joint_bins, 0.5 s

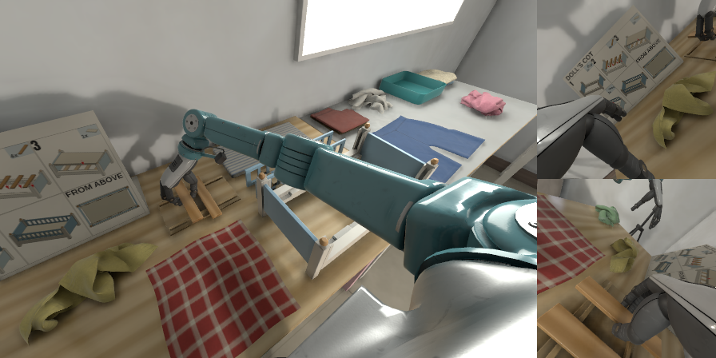R joints 77 11 -58 42 89 -75 -70, 614 -76 826, 0 0 -100, 1 100 0, 25, tips 15 26 124, 21 66 125, 4 66 125. L joints 32 56 -14 130 46 -90 40, 472 311 921, 0 0 -100, -100 0 0, 96, tips 15 12 123, 21 -106 124, 4 -106 125. Torso joints 247. Base. Head -35 46. Camera 159 -47 1302, 57 -40 -72, -58 -81 0

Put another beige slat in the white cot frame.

140 158 139 177 133 100 159 27 128 128 128 128 128 128 128 128 128 128 128 128 128 128 128 128 255 128 128 128 128 128 128 128 128 128 128 128 128 128 128 128
